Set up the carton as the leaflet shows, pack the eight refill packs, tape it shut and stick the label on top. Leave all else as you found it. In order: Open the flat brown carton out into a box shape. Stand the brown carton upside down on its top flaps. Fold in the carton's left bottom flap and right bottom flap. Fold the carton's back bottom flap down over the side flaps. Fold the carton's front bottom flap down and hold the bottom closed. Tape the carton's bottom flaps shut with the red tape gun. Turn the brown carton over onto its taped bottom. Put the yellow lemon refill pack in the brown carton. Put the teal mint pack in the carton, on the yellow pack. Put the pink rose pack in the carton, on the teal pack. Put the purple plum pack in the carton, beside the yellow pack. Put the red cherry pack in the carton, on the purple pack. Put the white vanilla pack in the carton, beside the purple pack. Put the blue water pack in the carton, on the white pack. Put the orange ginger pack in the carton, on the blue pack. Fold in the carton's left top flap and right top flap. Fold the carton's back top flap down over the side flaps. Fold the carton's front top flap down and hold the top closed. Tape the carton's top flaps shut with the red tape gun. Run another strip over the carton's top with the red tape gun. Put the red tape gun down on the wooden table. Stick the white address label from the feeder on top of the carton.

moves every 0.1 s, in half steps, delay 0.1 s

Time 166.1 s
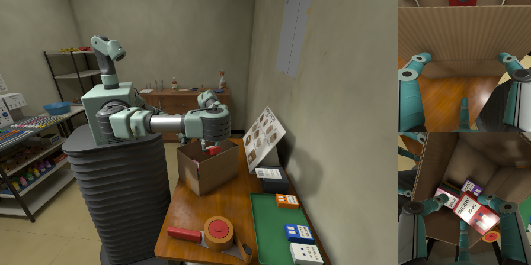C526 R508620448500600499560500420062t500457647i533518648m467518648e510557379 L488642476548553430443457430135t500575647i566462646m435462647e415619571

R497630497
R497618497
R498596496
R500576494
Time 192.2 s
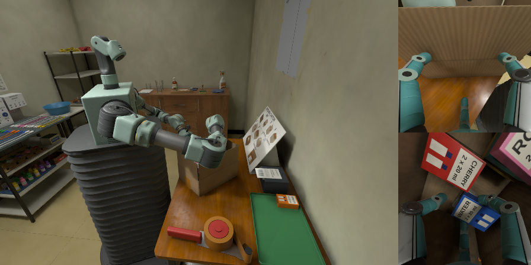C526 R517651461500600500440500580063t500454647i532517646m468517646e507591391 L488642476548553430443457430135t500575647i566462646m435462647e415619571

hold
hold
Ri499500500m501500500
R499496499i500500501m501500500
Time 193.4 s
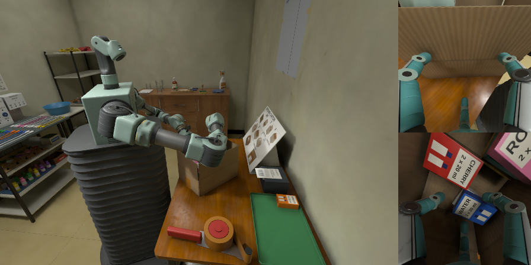C526 R517647461500600500440500580079t500451647i541523647m459523647e508590391 L488642476548553430443457430135t500575647i566462646m435462647e415619571

R495364473
R494348459e514410467
R498350435499498499500
R510366416499496499500
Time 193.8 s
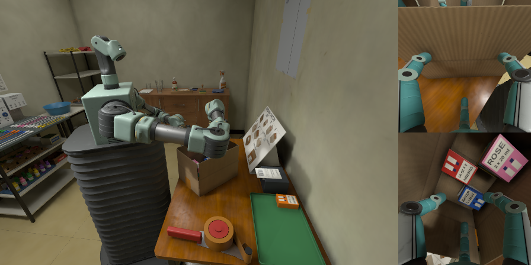C526 R516627457500600501440500580079t500452647i541523647m459523647e510578388 L488642476548553430443457430135t500575647i566462646m435462647e415619571

R540398398497490494500
R574434391495482487500
R611468393494472480500
R636492400492464476500
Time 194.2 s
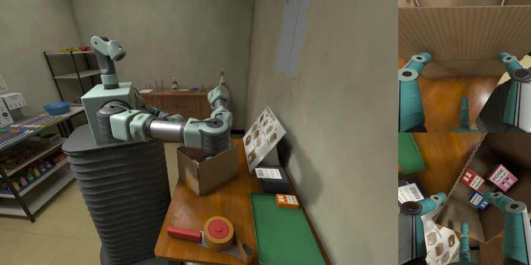C526 R523612441504600499436503576079t500452647i541523647m459523647e509565375 L488642476548553430443458430135t500575647i566462646m435462647e415619571

R651512405489460474500
R654526408488458472500
R652542409485458469500
R651552411485458469500
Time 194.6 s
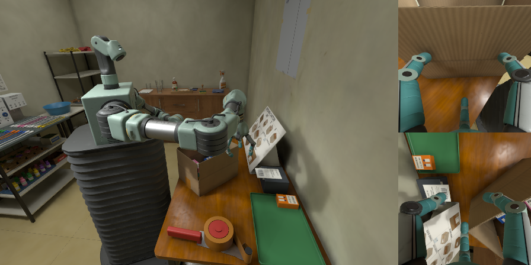C526 R547614426518598497422516561079t500452647i541523647m459523647e506561366 L488642476548553430443457429135t500575647i566462646m435462647e415619571

R651560411482458470500
R651562411482458470500
R651566411479460470500
R648566414478462471500
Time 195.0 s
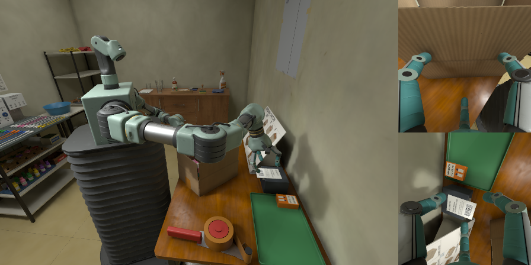C526 R572623412534594494414533540079t500452647i541523647m459523647e505565363 L488642476548553430443458429135t500575647i566462646m435462647e415619571

R634574423479466472500
R614580433481470477500
R579590453487480482500
R548592471491488489500
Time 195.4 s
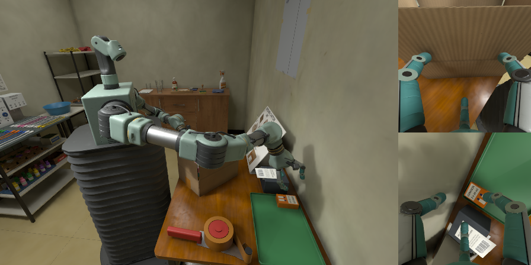C526 R593635400547588491414548519079t500452647i541523647m459523647e506573367 L488642476548553430443458429135t500575647i566462646m435462647e415619571

R521584489
R507568498
R499542501
hold
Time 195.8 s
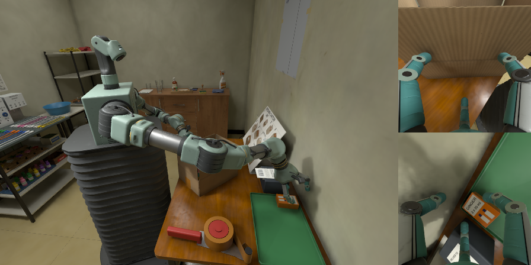C526 R598647397550586491415551515079t500452647i541523647m459523647e506581372 L488642476548553430443458429135t500575647i566462646m435462647e415619571

hold
hold
hold
R497502503504498498500t500504500i496498500m503498500
R497506503507496498500t500507499i491495499m509495499
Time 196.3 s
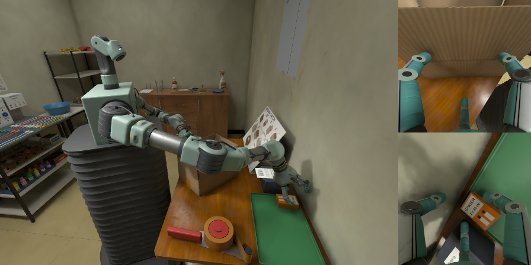C526 R598649397550586491415551515079t500452647i541523647m459523647e506583372 L488642476548553430443458430135t500575647i566462646m435462647e415619571

R496514502511492497500t500503500i497499500m503499500
R496520502513492498500t500509498i489494498m511494498
R497526500511492497500t500499500i502502500m498501500
R497528500508494497500
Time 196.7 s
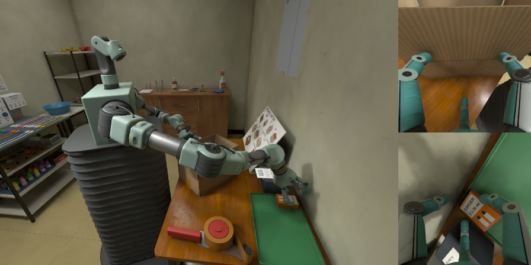C526 R598652398551586498415551514061t500460646i533519646m467519646e505585371 L488642476548553430443458429135t500575647i566462646m435462647e415619571

R497528500
R496526502m497502501
R496516502
hold
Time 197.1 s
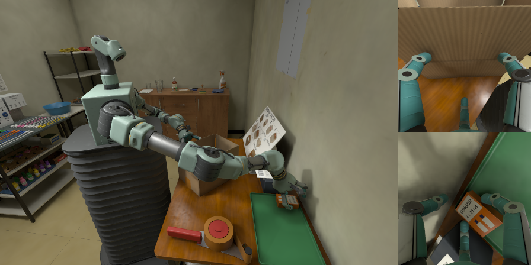C526 R598657398552585501416552514071t500457646i537522646m462522647e504589371 L488642476548553430443458429135t500575647i566462646m435462647e415619571

hold
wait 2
Ri494496500m507496499
Rm507496499
Rm506497500
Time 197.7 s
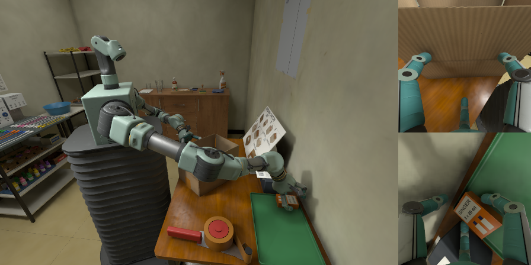C526 R598658398552585501416552514070t500457646i537521646m463521647e504589371 L488642476548553430443458430135t500575647i566462646m435462647e415619571

Ri496498500m504498500
Ri493497500m507497500
Ri490496500m509496500
Ri488496499m511495499
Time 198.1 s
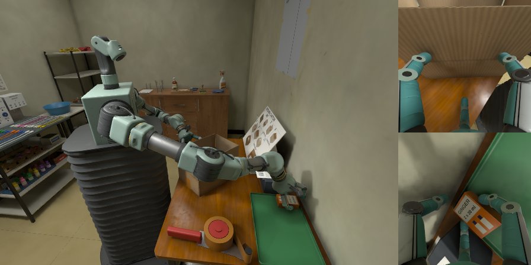C526 R598658398552585501416552514064t500456646i534518647m467519647e504589371 L488642476548553430443458430135t500575647i566462646m435462647e415619571

Ri487497498m512496498
Ri486498496m514497496
hold
hold
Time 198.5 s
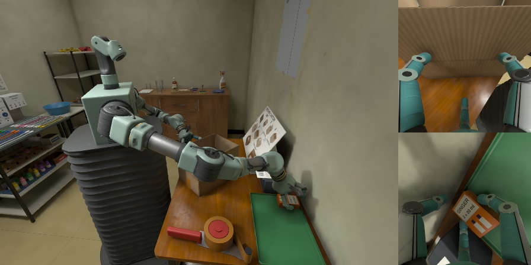C526 R598658398552585501416552514062t500456646i532517648m467516648e504589371 L488642476548553430443458430135t500575647i566462646m435462647e415619571

R497486500
R496472502
R492448503
R481426509501500501500
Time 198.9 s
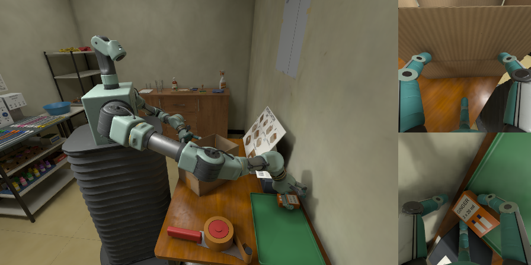C526 R598657398552585501416552514061t500456646i532517647m468516647e504588371 L488642476548553430443458430135t500575647i566462646m435462647e415619571

R460404520503504503500
R439388533505506507500
R414380546508514512500
R399378556511520518500
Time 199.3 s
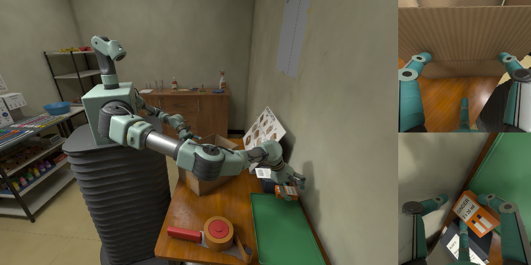C526 R592642401551586501415550517061t500456646i532517647m468516647e503579362 L488642476548553430443458430135t500575647i566462646m435462647e415619571

R389376561514528524500
R386376564514534526500
R382378565514536529500
R379384568514538529500
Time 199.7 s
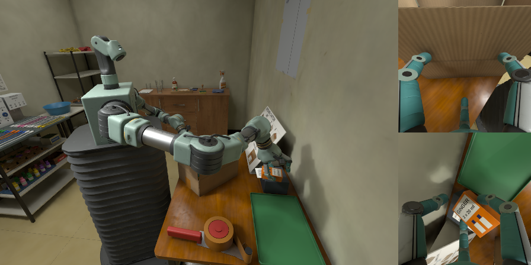C526 R578625409543590501414541530061t500456646i533517647m468516647e503570359 L488642476548553430443458430135t500575647i566462646m435462647e415619571

R374396571514538529500
R367410576512538531500
R362426582510540531500
R357442586508540532500
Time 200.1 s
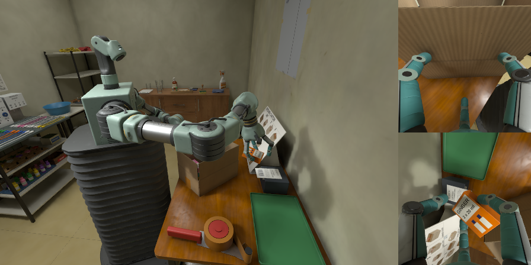C526 R556608422527596501418523552061t500456646i533517647m468516647e505558362 L488642476548553430443458430135t500575647i566462646m435462647e415619571

R358462594507540531500
R359480601505540530500
R365496610504538528500
R373508611502534527500
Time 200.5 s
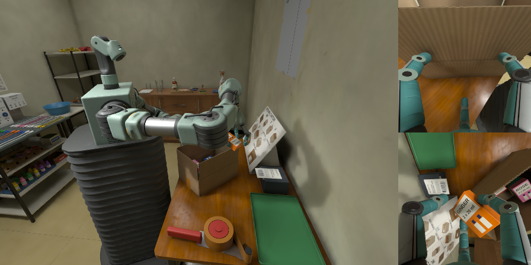C526 R536602434514599500427510568061t500456646i533517647m468516647e507556368 L488642476548553430443458430135t500575647i566462646m435462647e415619571

R389514602502528521500
R410514583502520515500
R440508553
hold
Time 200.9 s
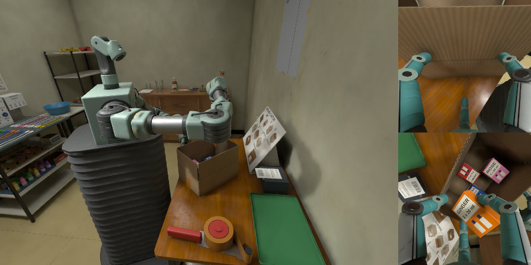C526 R518604451502600500439501579061t500456646i533517647m468516647e511560382 L488642476548553430443457430135t500575647i566462646m435462647e415619571

hold
hold
hold
hold
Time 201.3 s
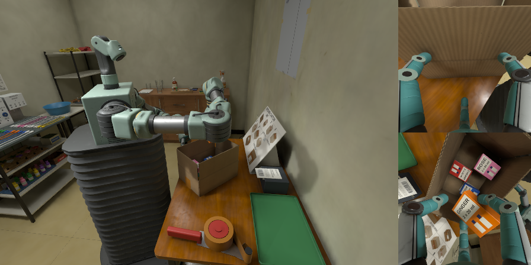C526 R514605454500600500440500580061t500456646i533517647m468516647e512561386 L488642476548553430443457430135t500575647i566462646m435462647e415619571

hold
R499498499
R500500497
hold
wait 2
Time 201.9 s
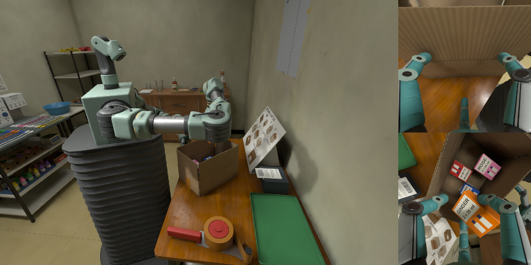C526 R515605454500600500440500580061t500456646i533517647m468516647e512562385 L488642476548553430443457430135t500575647i566462646m435462647e415619571

hold
R499524499
R500552500500498500500
R503592503
R509616505500496500500
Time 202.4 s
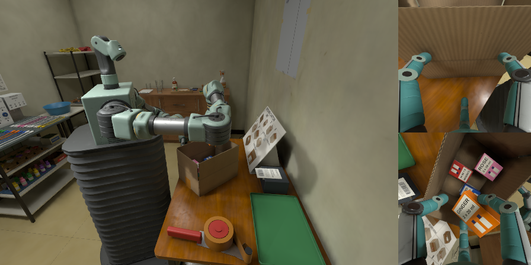C526 R515610454500600500440500580061t500456646i533517647m468516647e512564385 L488642476548553430443458430135t500575647i566462646m435462647e415619571

R513628509
R516626512
R516610515
R513592515
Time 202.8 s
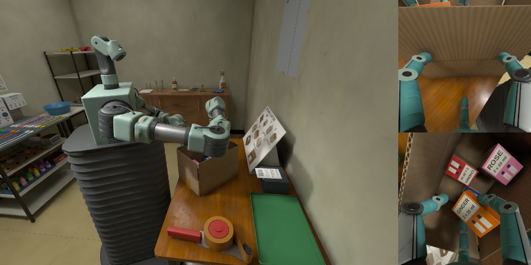C526 R517629456499600500439500579061t500456646i533517647m468516647e511576386 L488642476548553430443457430135t500575647i566462646m435462647e415619571

R505568515
R499548516
R492532514
R489524515
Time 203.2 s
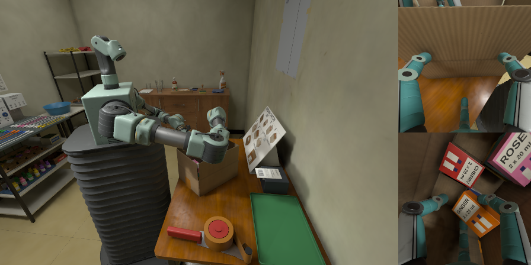C526 R518641458500600500439500579061t500456646i533517647m468516647e509584388 L488642476548553430443457430135t500575647i566462646m435462647e415619571

R488520513
R489516509
R493512505
hold
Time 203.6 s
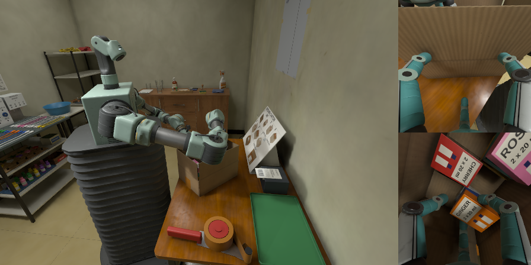C526 R517644460500600500439500579061t500456646i532517647m468515647e509587390 L488642476548553430443457430135t500575647i566462646m435462647e415619571

hold
hold
hold
R499496499i499501500m501501500 L497488503500494511500
Ri499500500m501500500 L496476510499486524500
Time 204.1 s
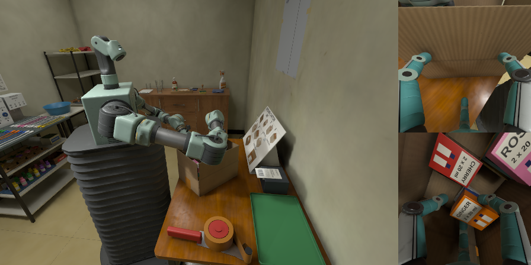C526 R517645461500600500439500579061t500456646i533517647m468515647e509587391 L488642476548553430443457430135t500575647i566462646m435462647e415619571

R499494499t500498500i501501500m499501500 L495460517497474541500
R499492499t500497500i502501500m498501500 L492450523496466551500
Rt500495500i503502500m497502500 L492442526496458557500
R499488499i507505499m493505499 L491440527497456560500
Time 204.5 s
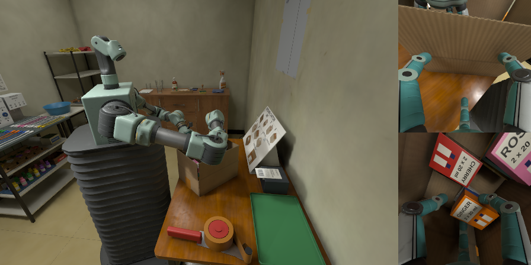C526 R517645461500600500439500579065t500455646i535518647m466516647e509587391 L488638478545560434459448425135t500575647i566462646m435462647e418617571

R497480497t500499500i505504499m495505499 L491438527499452559500
R497464497t500502500i503503499 L491438524499450559500
R498440493t500503500m499503500 L491436516502448557500
R500416489i499501500 L492436509503446555500
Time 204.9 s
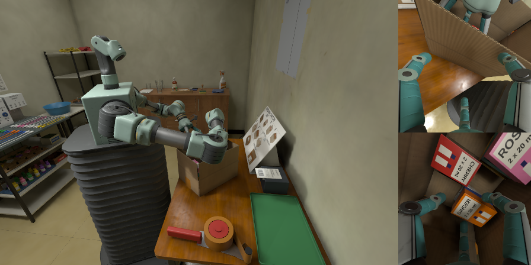C526 R517642460500600500439500579076t500452646i540522647m460521646e509586390 L486629483539573444498440420135t500575647i566462646m435462647e428610571

R498400482 L493434499505444554500
R495392476 L494432492505442551500
R493394472 L495434485506438549500
R492400471 L497440483509436546500
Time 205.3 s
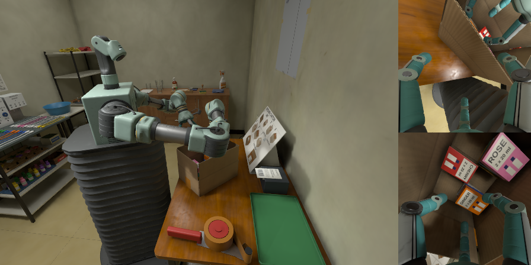C526 R517626458500600500439500579075t500455646i539523647m460523646e511574388 L485618484530585457543448427135t500575647i566462646m435462647e446598566

R494414465 L502452477512432546500
R500432456e497462465 L506464473513430545500
R508454442e493478452 L511478464517426543500e585422432
R514474429 L515490460519424542500e577420432
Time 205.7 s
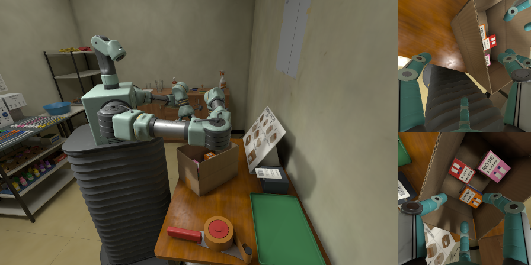C526 R516614453500600500439500579075t500455646i539523647m460523646e511567384 L485612482522593469574464444135t500575647i566462646m435462647e457590559

R518488419 L520498458523420537500e571416429
R519496414 L520502458523420535500e561428426
R518502416 L520506458524424527500e554438422
R517510423 L518512463522432523500e543452430
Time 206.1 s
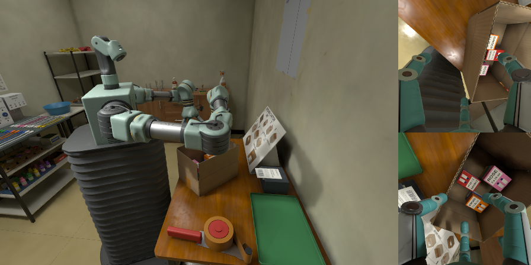C526 R519612440500600500439500579075t500455646i539523647m460523646e508566370 L488611475508599489598490483135t500575647i566462646m435462647e471575545

R513526441 L514528470518448516500e529476445
R508540459 L509540481512464511500e516498465
R506546476 L501548493
R506544484 L494546503
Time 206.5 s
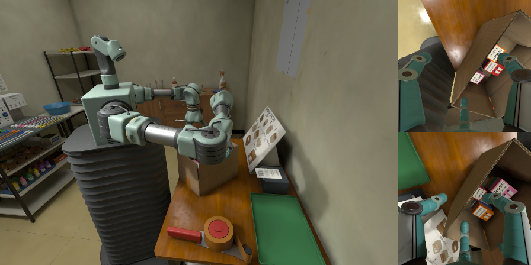C526 R522615431500600501439499579075t500455646i539523647m460523646e505567363 L490615471501600499600500510135t500575647i566462646m435462647e475572538

R508532486 L488534513
R511518483 L484520518
R512508481 L481506521
R512502481 L482500519
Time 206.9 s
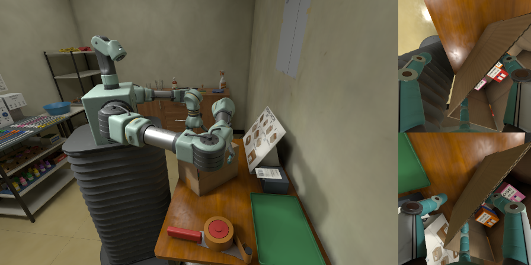C526 R523621428500600500439500579075t500455646i539523647m460523646e504571361 L490621472500600500599500513135t500575647i566462646m435462647e474576539

L486498515
R503498494i501498500m500499500 L493498507
R495494506i501497500 L501494496
R488488513m501498500 L507488490t500499500
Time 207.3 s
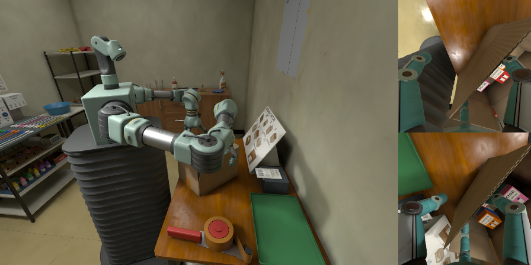C526 R525622426500600500439499579076t500455646i539525646m460524646e503571359 L488622474500600500599500513136t500576647i566462646m435462646e473576541

R485472516i501496500 L509472487
R486454515 L509456487t500499500
R489442512i500497500 L505442491
R493440507 L500442494
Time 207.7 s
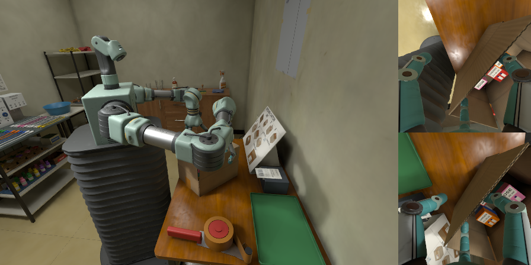C526 R523618427500600500439500579075t500455646i540522647m461522646e504568361 L490618472500600500599500513135t500575647i566462646m435462646e475572539

R495456506i499500500 L499456499
R497472503i499501500
Ri499502500
hold
